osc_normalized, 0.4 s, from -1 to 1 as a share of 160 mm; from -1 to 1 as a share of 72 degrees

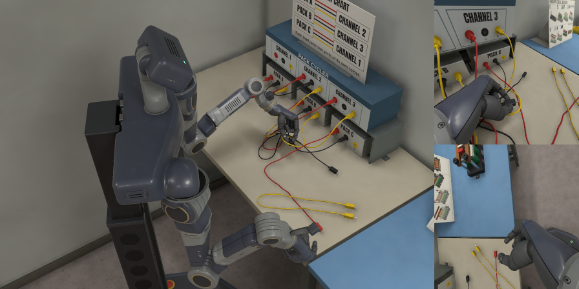R 422 -211 1030, 52 73 -44, 18 -59 -78, 13, tips 15 27 124, 15 67 125, 6 43 74, -10 41 66, -22 39 60. L 465 307 933, -2 -61 -79, -99 -11 11, 0, tips 15 -38 124, 15 -61 125, 7 -44 71, -10 -40 62, -21 -40 56. Base. Camera 138 -1082 2266, 3 73 -69, 99 -10 -6

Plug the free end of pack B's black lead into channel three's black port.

[-0.002, -0.003, 0.000, 0.000, 0.000, 0.000, 0.72, 0.000, 0.000, 0.000, 0.000, 0.000, 0.000, 0.000, 0.000, 0.000, 0.000, 0.000, 0.000, 0.000, 0.000, 0.000, 0.122, -0.085, 0.401, -0.055, 0.095, 0.434, 1.00, 0.000, 0.000, 0.000, 0.000, 0.000, 0.000, 0.001, -0.001, -0.020, 0.001, -0.002, -0.019, -0.003, -0.002, -0.013, 0.000, 0.000, 0.000]
